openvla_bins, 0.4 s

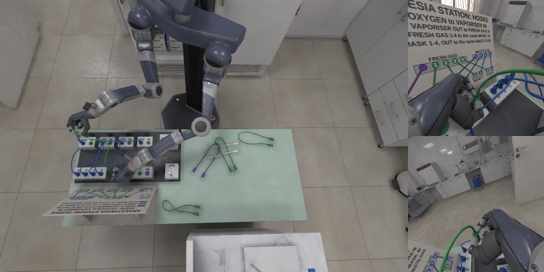R -589 -4 985, -29 93 22, -95 -31 7, 3, tips 18 33 107, 18 57 108, 6 45 63, -10 43 56, -22 41 51. L -471 194 1122, -71 1 71, 33 -88 34, 3, tips 19 -33 107, 18 -57 108, 6 -45 63, -10 -43 56, -22 -41 51. Base. Camera 1963, 4 -36 -93

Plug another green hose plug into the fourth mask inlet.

128 128 128 128 128 128 0 128 128 128 128 128 128 128 128 128 128 128 128 128 128 128 128 129 130 128 128 128 0 128 128 128 128 128 128 128 128 128 128 128 128 128 128 128 128 128 128
